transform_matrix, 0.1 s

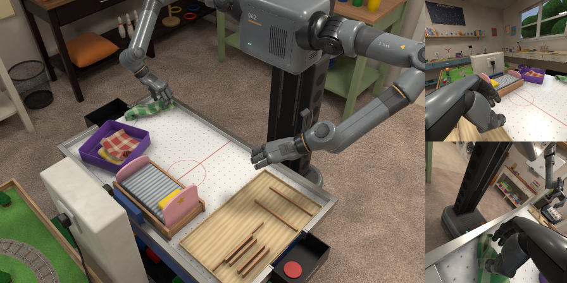R 358 -370 52, 0 0 -100, -36 93 0, 40, tips 17 19 123, 26 75 125, 6 75 125, -15 75 121. L 435 232 176, -2 -59 -81, -93 30 -20, 25, tips 17 -26 123, 25 -67 124, 6 -67 124, -14 -67 121. Base. Camera 1137 750 1070, -50 -52 -69, -70 72 -4
right matrix: -0.934 -0.358 -0.001 0.358 -0.358 0.934 0.002 -0.370 0.000 0.002 -1.000 0.052; gripper: 0.040; thumb: 0.017 0.019 0.123; index: 0.026 0.075 0.125; middle: 0.006 0.075 0.125; ring: -0.015 0.075 0.121
left matrix: -0.365 -0.931 -0.017 0.435 -0.748 0.305 -0.590 0.232 0.554 -0.203 -0.807 0.176; gripper: 0.025; thumb: 0.017 -0.026 0.123; index: 0.025 -0.067 0.124; middle: 0.006 -0.067 0.124; ring: -0.014 -0.067 0.121
base: 0.000 0.000 0.000

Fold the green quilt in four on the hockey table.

right matrix: -0.934 -0.358 0.001 0.358 -0.358 0.934 0.000 -0.370 -0.001 0.000 -1.000 0.040; thumb: 0.017 0.018 0.123; middle: 0.006 0.075 0.124
left matrix: -0.365 -0.931 -0.018 0.435 -0.748 0.305 -0.590 0.233 0.554 -0.202 -0.807 0.176; ring: -0.015 -0.068 0.121
